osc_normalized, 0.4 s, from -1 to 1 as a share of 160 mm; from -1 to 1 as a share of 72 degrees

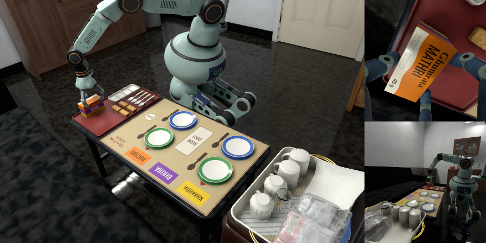R -358 -540 505, 0 -1 -100, 100 -2 0, 72, tips 0 -47 147, 37 23 147, -36 22 147. Base. Camera 798 -1058 1240, -56 56 -62, 75 66 -8

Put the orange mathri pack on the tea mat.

[0.007, 0.001, 0.040, 0.000, 0.000, -0.003, 0.23, 0.000, 0.050, -0.007, -0.041, -0.034, -0.007, 0.014, -0.018, -0.007, 0.000, 0.000, 0.000]
